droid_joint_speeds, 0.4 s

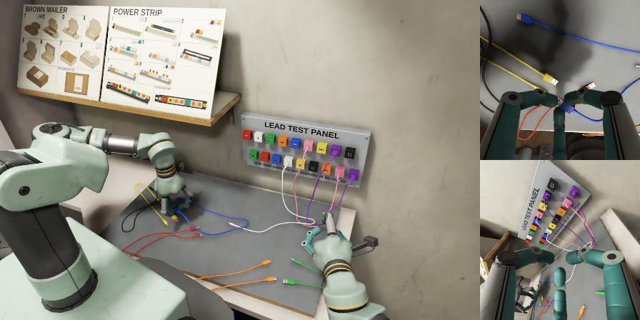R joints 61 63 -84 130 -10 -40 -78, 541 -160 184, 84 53 -12, -10 -7 -99, 20, tips 0 -18 133, 16 9 132, -16 10 133. L joints 99 57 -110 109 -114 90 -18, 459 308 75, 0 -3 -100, 73 -68 2, 14, tips 0 16 132, 10 -6 130, -14 -9 132. Torso joints 326. Base. Camera -52 -350 799, 66 50 -56, 57 -82 -6

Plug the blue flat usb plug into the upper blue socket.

[-0.06, -0.34, -0.10, 0.16, 0.08, -0.36, -0.09, 0.86, 0.000, 0.000, 0.000, 0.000, 0.000, 0.000, 0.000, 0.000, 0.000, -0.01, -0.52, 0.14, -0.11, 0.15, 0.04, -0.16, 1.00, 0.000, 0.000, 0.000, 0.000, 0.000, 0.000, 0.000, 0.003, -0.002, 0.000, 0.000, 0.000, 0.000]
